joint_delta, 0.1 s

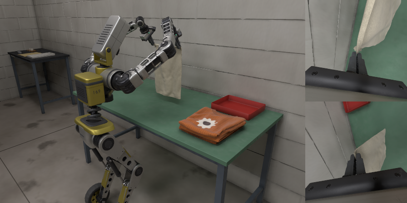R joints 125 20 -89 63 -90 89 -49, 587 -113 1257, 59 4 -80, -80 -4 -59, 4. L joints 126 25 -88 69 87 -93 -43, 572 149 1257, 59 4 -80, -80 -5 -60, 2. Torso joints 372. Base. Camera -664 -1265 1506, 61 71 -36, 75 -66 -2

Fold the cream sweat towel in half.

R479505490514481471507496 L475506495511480528505498 B500500500
